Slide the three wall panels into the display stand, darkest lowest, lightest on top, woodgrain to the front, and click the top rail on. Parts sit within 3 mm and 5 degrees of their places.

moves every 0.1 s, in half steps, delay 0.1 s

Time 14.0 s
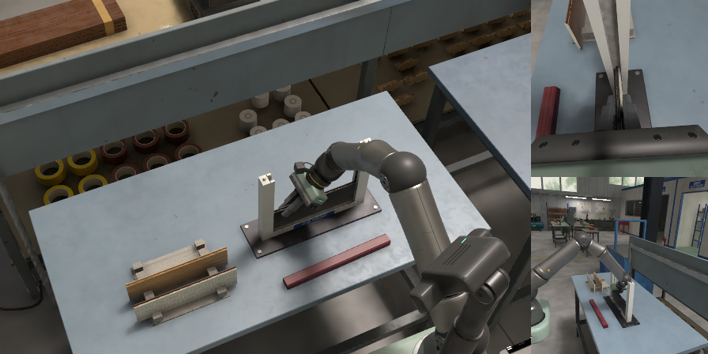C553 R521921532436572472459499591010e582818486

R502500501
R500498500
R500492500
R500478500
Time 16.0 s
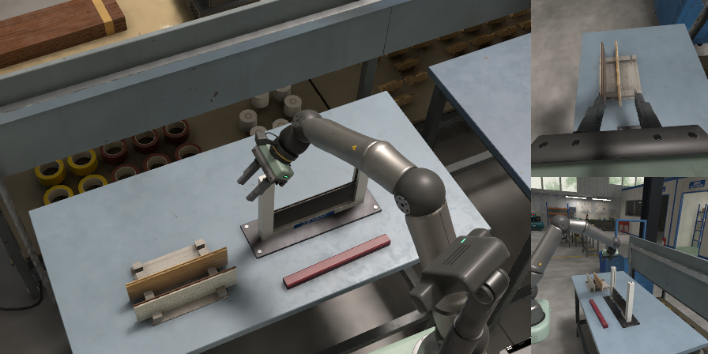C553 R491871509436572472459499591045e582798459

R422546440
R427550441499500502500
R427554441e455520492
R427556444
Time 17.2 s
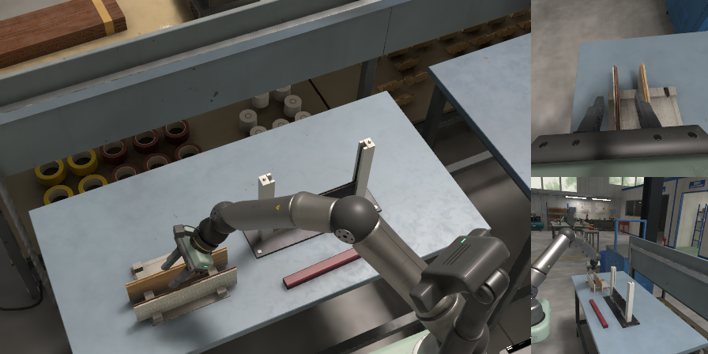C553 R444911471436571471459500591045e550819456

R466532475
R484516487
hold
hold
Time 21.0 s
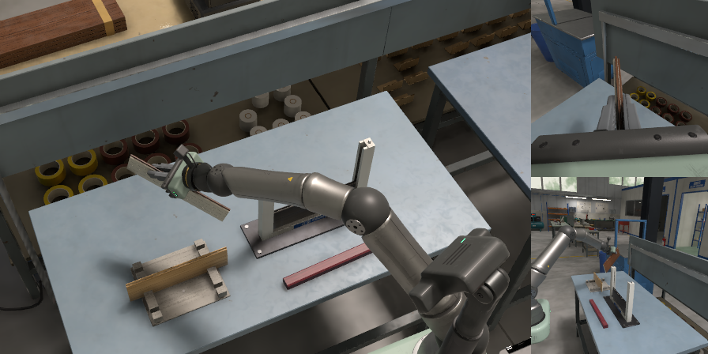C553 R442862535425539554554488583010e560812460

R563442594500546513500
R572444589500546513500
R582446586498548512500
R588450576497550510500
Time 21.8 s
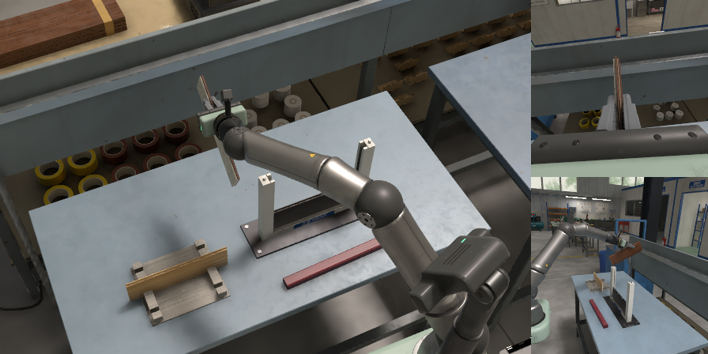C553 R482840569477535591597504523010e566808460

R619474534487552510500
R619482521485552509500
R618492510481552508500
R615502498480550509500
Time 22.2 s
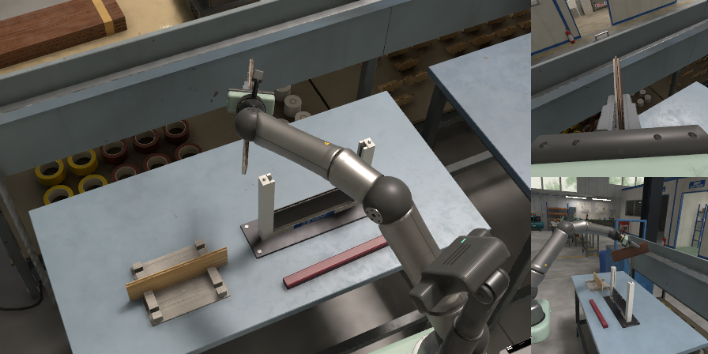C553 R509837573510546588598512483010e570805461

R612510488480550509500
R610520478478550508500
R603528470477550507500
R601534461478552505500
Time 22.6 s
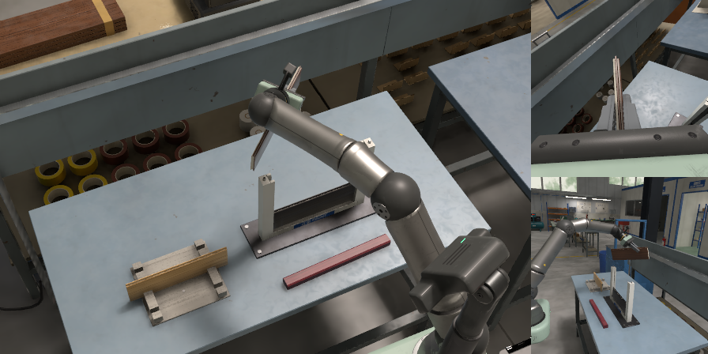C553 R533842568537560570583512446010e574803462

R599540454481552505500
R593544449482552503500
R588544445483552502500
R573542451486544502500
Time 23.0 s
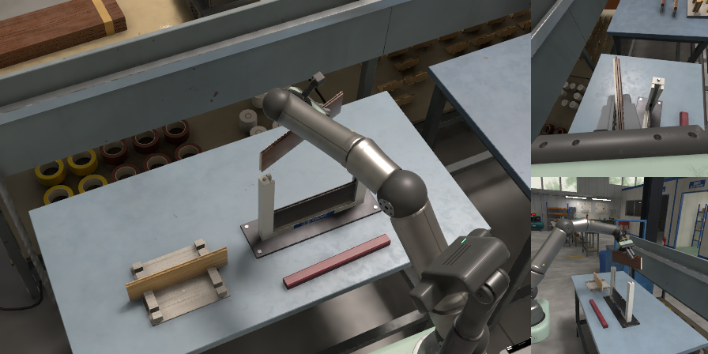C553 R551851558556568547559506420010e577802462

R557534458490536500500
R539528467493526499500
R526524477493518499500
R514514488
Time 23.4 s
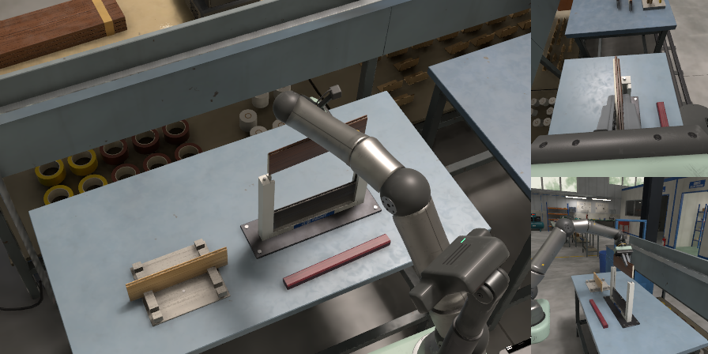C553 R561857550565570529541500409010e578802463

hold
hold
hold
R497512500
R497522500502500501500
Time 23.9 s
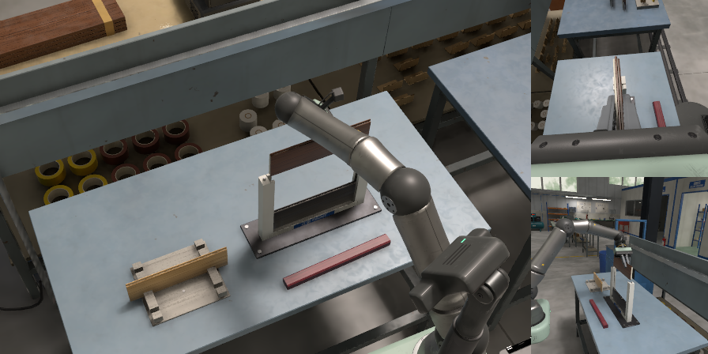C553 R562858550565571529541500409010e578802463

R498526499
R501526498
R500530500499500502500
R500540500
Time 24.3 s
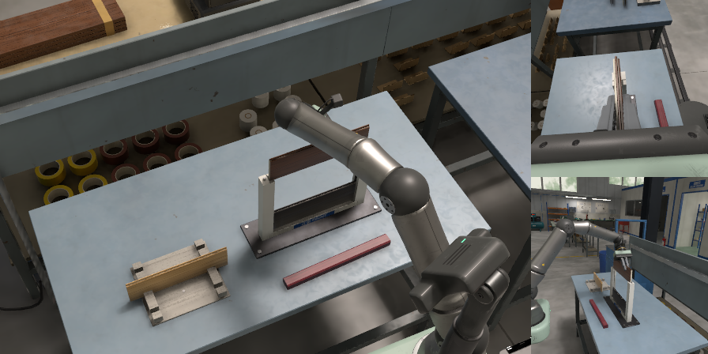C553 R561864550565571529541500409010e577803464

R500558500
R497572500
R498580499
R500580500
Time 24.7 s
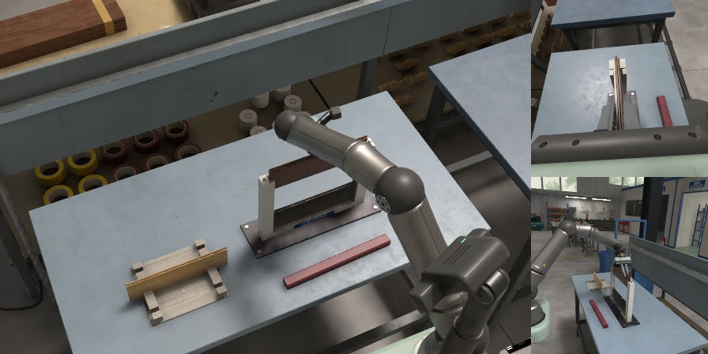C553 R561881550565571529540500408010e574806467

R500578500
R500574500
R498560499
R498542499
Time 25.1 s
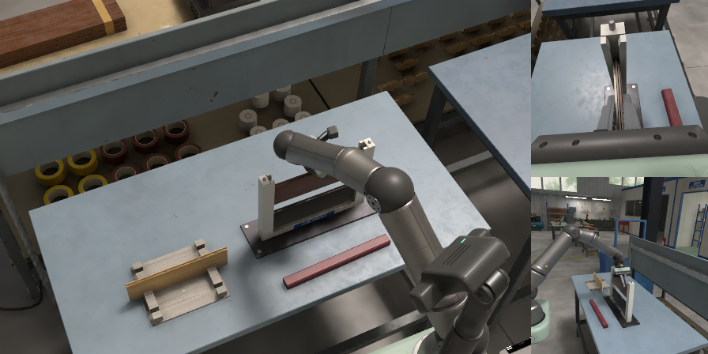C553 R561895550565571528540500408010e571811470

R500530500
R500522500
R500512500
hold
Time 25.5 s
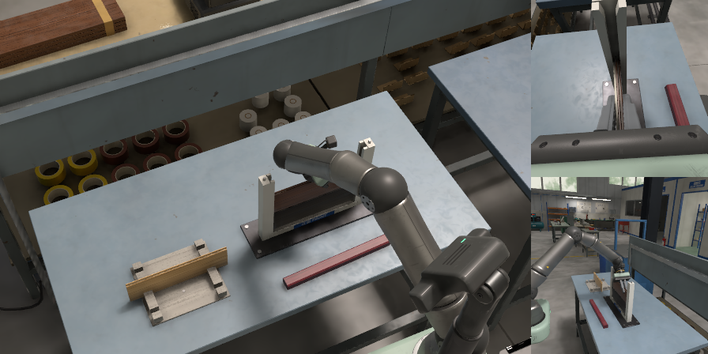C553 R561901550565571529540500409010e569813472

hold
R500502500500500500516
R500500500
R500498500
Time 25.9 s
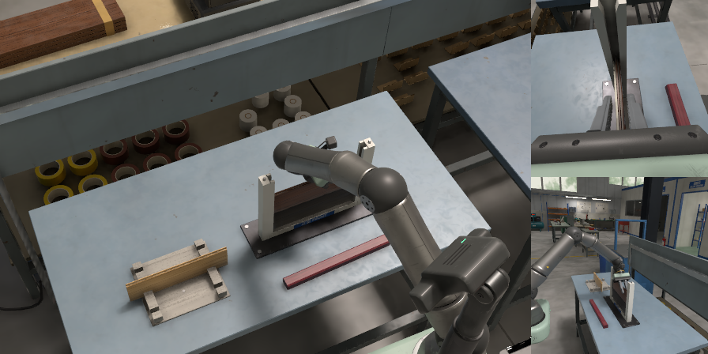C553 R561902550565571529541500409026e569813472

R500492500
R500478500
R500460500500500500519
R499434502
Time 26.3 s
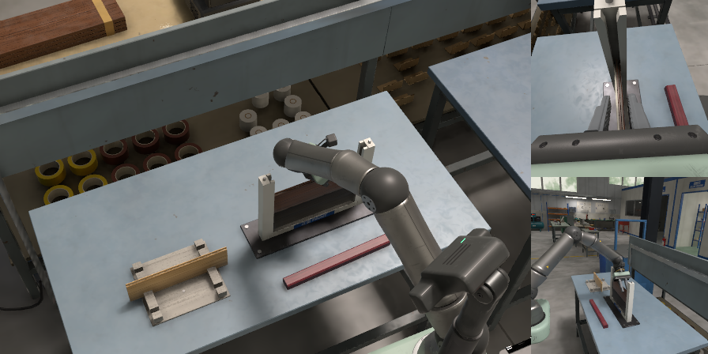C553 R561897550564571529541500409045e571811470

R491420508503496500500
R461440535509476502500
R430470564515458504500
R411486572519450502500
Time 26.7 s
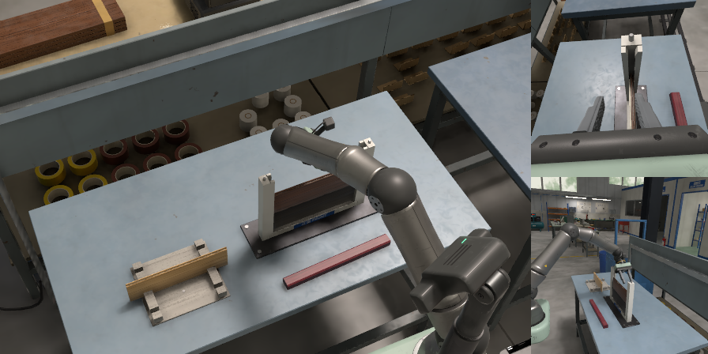C553 R553884558557570543555507417045e572808468

R403494566517446501500
R394498556517444501500
R390500547516444503500
R384502535514444501500
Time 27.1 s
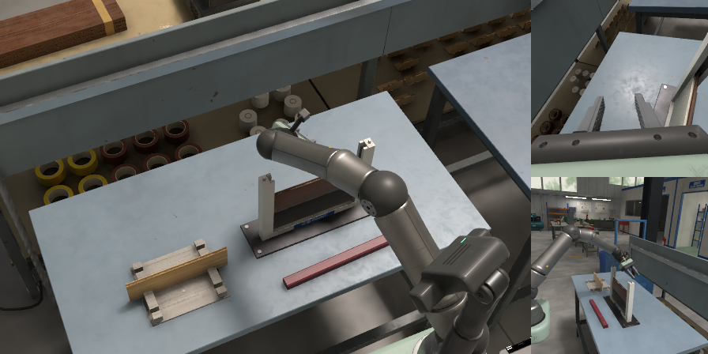C553 R530883570533563571583516447045e568811468

R383502527513446500500
R381502514511446499500
R381504504511446499500
R381504494511446499500
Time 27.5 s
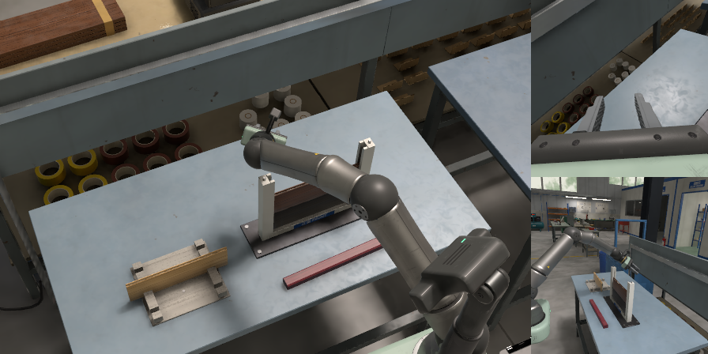C553 R504883574502556583597518486045e563815468

R382506484510446498500
R383510473508446496500
R385510464508446496500
R390514455507446495500
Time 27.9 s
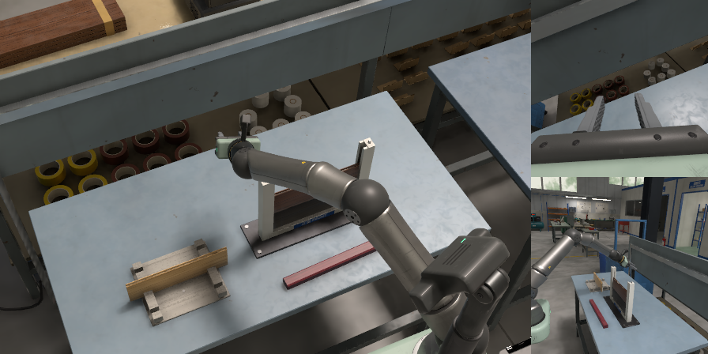C553 R476884567466550580594514531045e559818467

R395516446505448494500
R399518437505448494500
R406522432505448494500
R412524427505448494500
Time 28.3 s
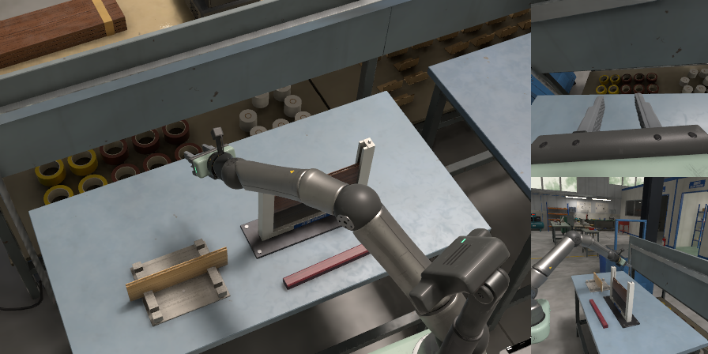C553 R457888555444550566579508561045e555821466

R419526419503448493500e491516508
R425530411502448491500e496518515
R433530410502448491500e489518507
R443534402503446490500e484516497
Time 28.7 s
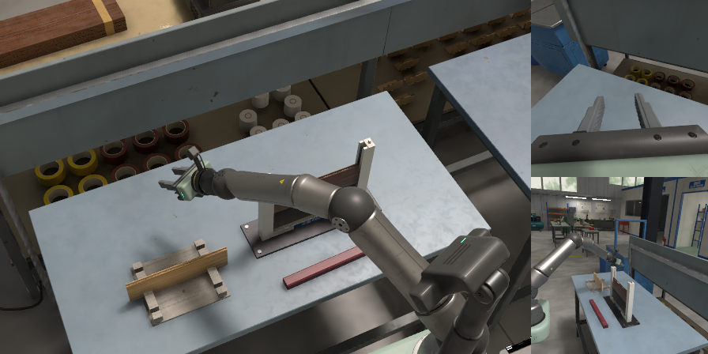C553 R439895533424554537544501590045e553825467

R451536399503448490500e483516496
R461536399502448488500
R469540395500448487500
R481544392500448487500
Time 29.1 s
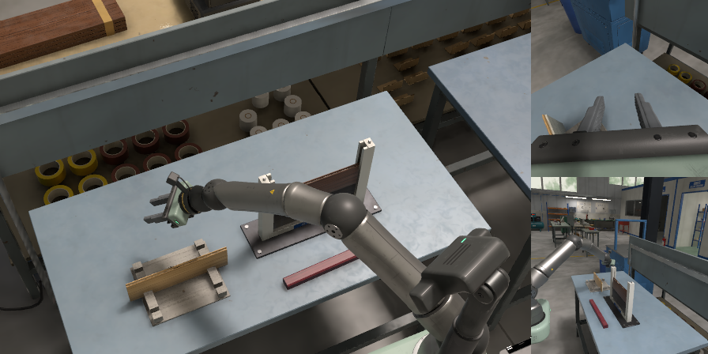C553 R432902513420560510511497599045e548828465

R490542394500448487500
R500544395498448486500
R508542401498452486500
R512532425499462489500
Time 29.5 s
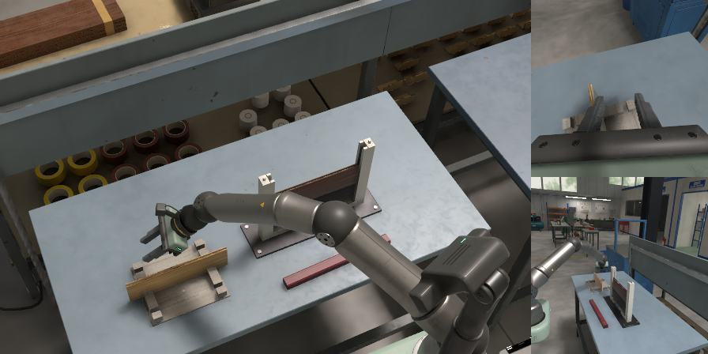C553 R432913487430568478468498595045e545832463

R511524448499472492500
R507512475499486494500
R503502493
hold
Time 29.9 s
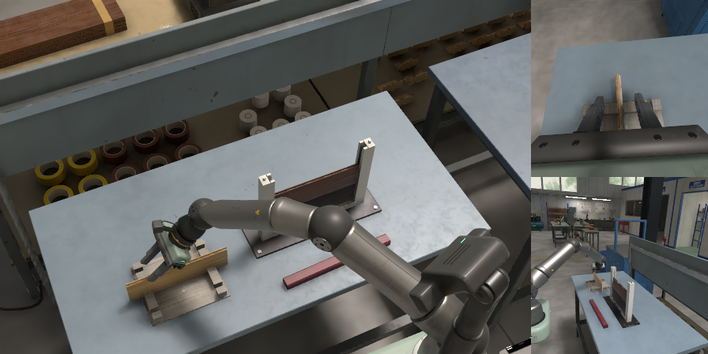C553 R433915482435571472460499592045e543833462

hold
R499514502
R499530502
R500542500
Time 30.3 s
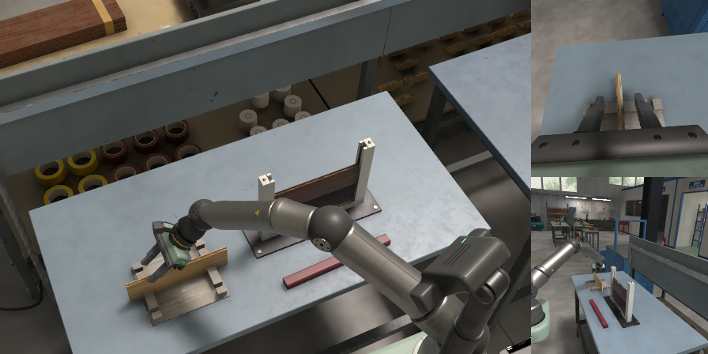C553 R433919482435570472460500592045e543835462

R500546500
R500538500
R500528500498500499500
R500512500
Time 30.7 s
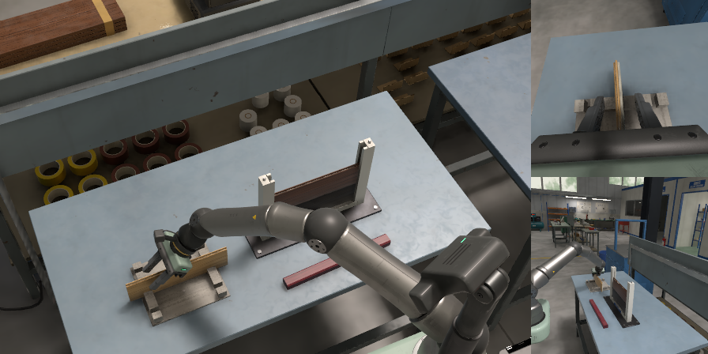C553 R433927482435571471460500592045e541840464

hold
R500500500
R500500500500500500460
R500500500500500500460
R500500500500500500461
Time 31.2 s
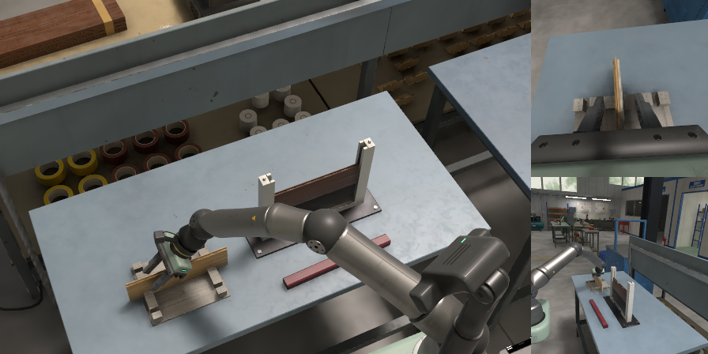C553 R433927482435571471460500592009e541840464

hold
hold
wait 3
R500478500
R502452501
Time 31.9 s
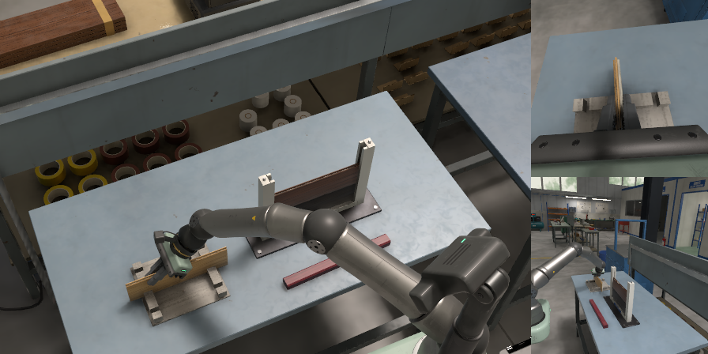C553 R433926482435571471460500592010e541839464

R503426503
R509412505
R517402508
R521398512
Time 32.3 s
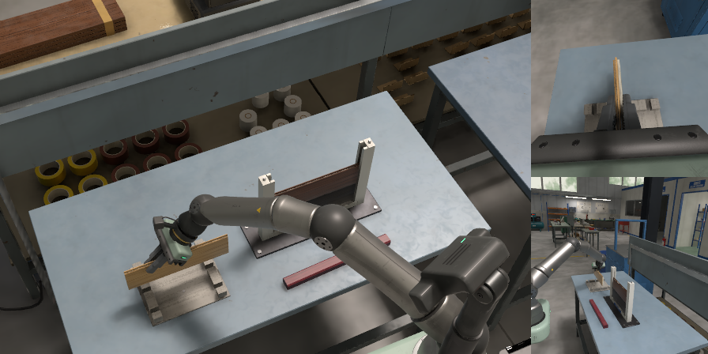C553 R435907484435570471460500592010e546829461

R524396514
R526396513500498500500
R529398515
R532400518
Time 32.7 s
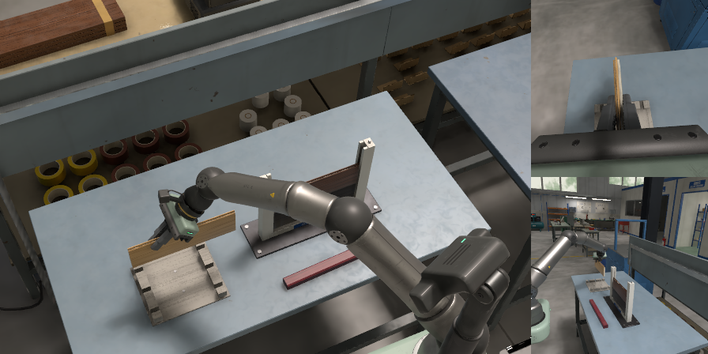C553 R441884487435570471459500591010e553818458

R538400520
R544404525
R553412530e543466504
R560420533
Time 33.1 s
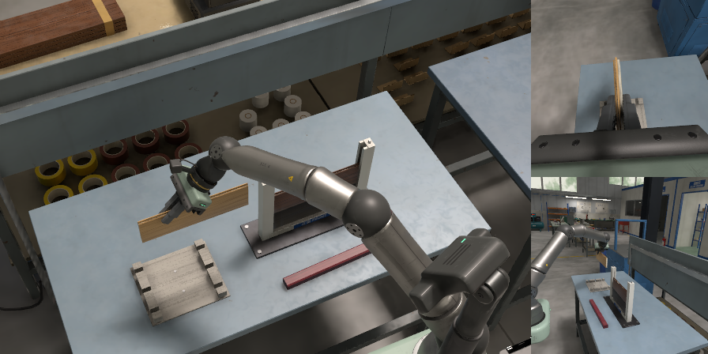C553 R451862492435570471459500591010e562809457

R570430538
R577444541
R585458548
R589470551
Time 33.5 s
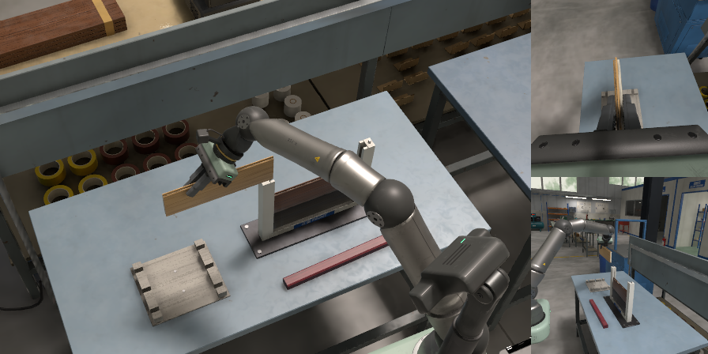C553 R470849504435570471459500591010e572802458

R592482551
R592492551
R595500551
R595508551
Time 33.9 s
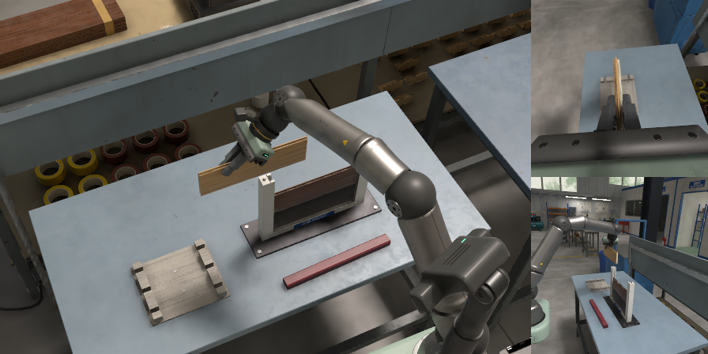C553 R492847515435570471459500591010e582798459

R592514551
R592518551
R591522550
R588524547
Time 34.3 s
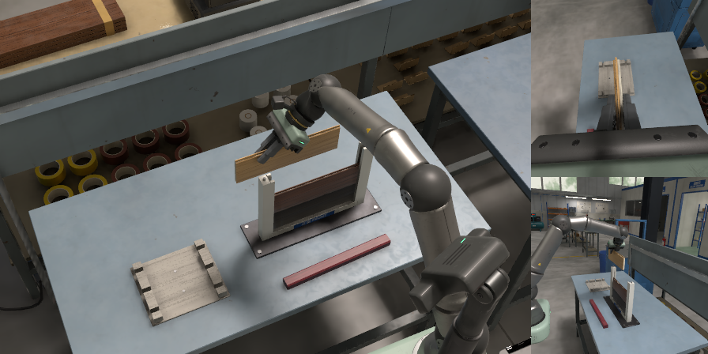C553 R510851525435570471459500591010e589797463

R573524541
R556520532
R539520521501500498500
R529520515
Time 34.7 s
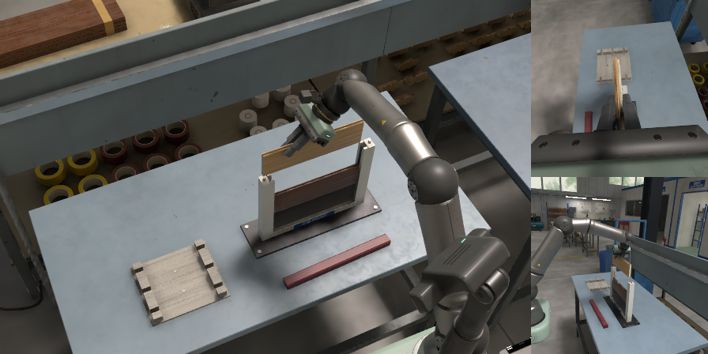C553 R523857533435570471459500591010e592798467

R517512508
hold
hold
hold
R500510500
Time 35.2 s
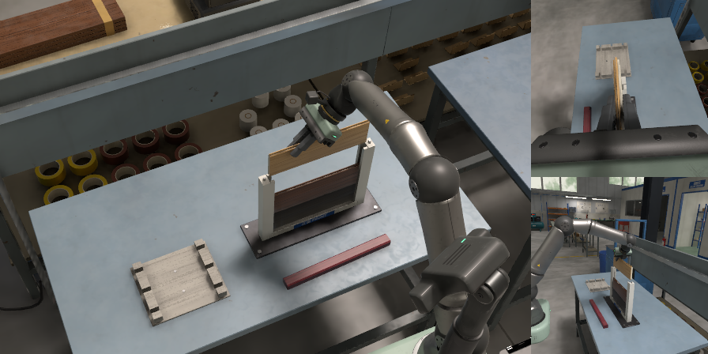C553 R525858534435571471459500591010e593799467

R500522500501502498500
R500526500
R500524500
R500528500
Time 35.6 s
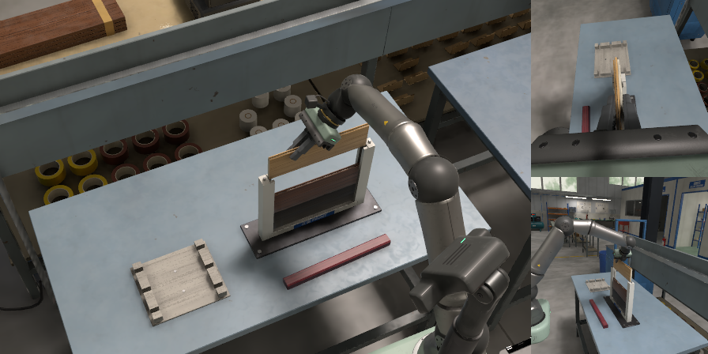C553 R525863534435571472460500592010e592799468

R500536500
R500552500
R500564500
R500556500
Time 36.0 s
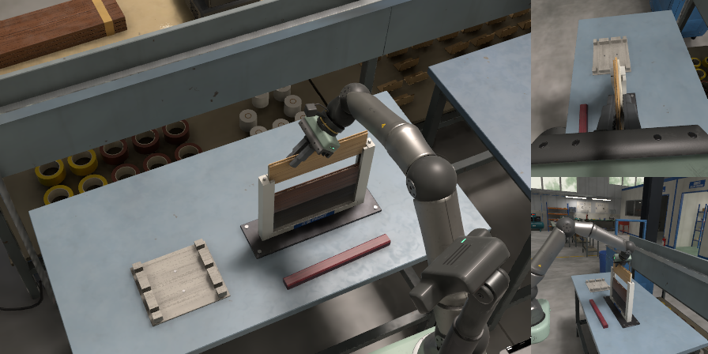C553 R525872534435571472460500592010e591801470

R500538500
R500526500
R500522500
R500514500
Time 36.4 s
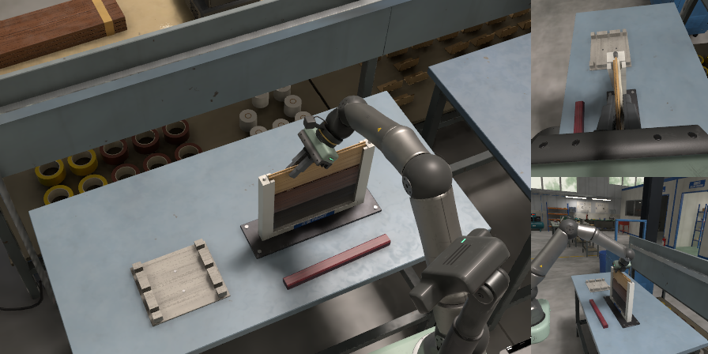C553 R525880534435571472460500592010e590803472

hold
hold
R500502500500500500516
R500500500
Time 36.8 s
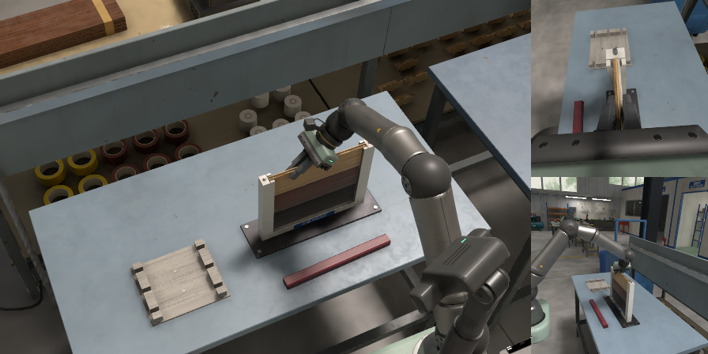C553 R525881534435571472460500592018e590803473

R500498500
R500492500
R500478500
R503460497500500500540
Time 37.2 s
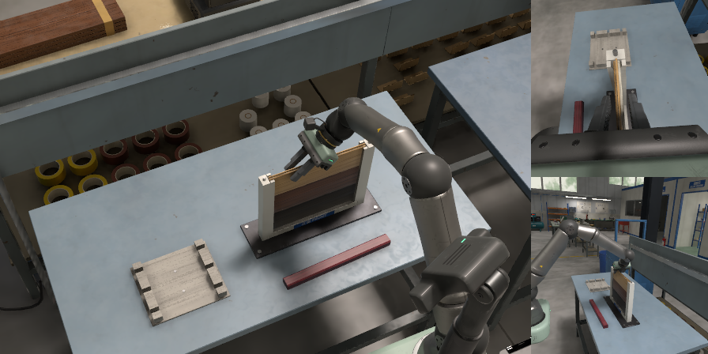C553 R525878534435571472460500592040e591802472

R512442482500500500540
R524436463500498497514
R542460439
R552500426501496496500
